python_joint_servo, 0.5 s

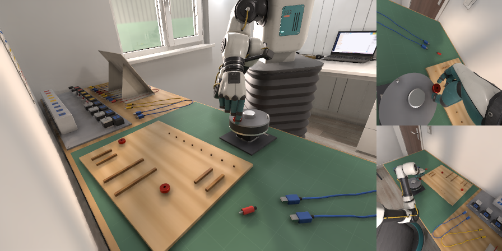R joints 13 17 128 8 -103 18, 440 -301 108, 0 -1 -100, 98 -20 0, 18, tips 15 24 125, 15 69 126, 7 44 68, -10 41 60, -21 39 54. Torso joints 353. Base. Camera 975 -434 387, -88 -3 -48, 1 100 -9
arm.servo_j([0.226, 0.296, 2.240, 0.139, -1.792, 0.313])
arm.gripper.move(0.018)
arm.move_thumb(0.015, 0.024, 0.125)
arm.move_index(0.015, 0.069, 0.126)
arm.move_middle(0.007, 0.044, 0.068)
arm.move_ring(-0.010, 0.041, 0.060)
arm.move_little(-0.021, 0.039, 0.054)
torso.move(0.353)
base.move(0.000, 0.000, 0.000)

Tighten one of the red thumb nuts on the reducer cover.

arm.servo_j([0.185, 0.828, 2.152, 1.113, -1.456, -0.172])
arm.gripper.move(0.017)
arm.move_thumb(0.015, 0.025, 0.125)
arm.move_middle(0.006, 0.044, 0.071)
arm.move_ring(-0.010, 0.041, 0.065)
arm.move_little(-0.021, 0.039, 0.059)
